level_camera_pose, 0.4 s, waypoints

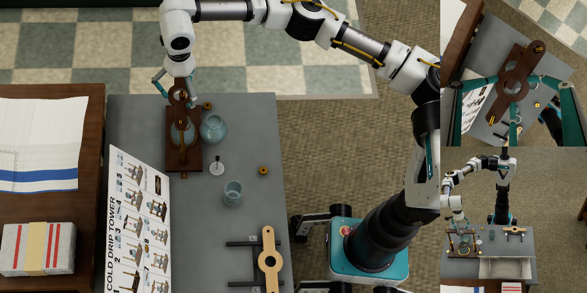R -74 1323 813, 0 100 0, 100 0 6, 69, tips 0 -45 199, 35 18 199, -34 17 199. Camera 1614, 3 90 44, 100 -3 0
R482831453500600500600500506069t500500500i500500500m500500500

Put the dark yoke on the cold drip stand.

R482843453500600500600500506054t500530494i476472491m519478493
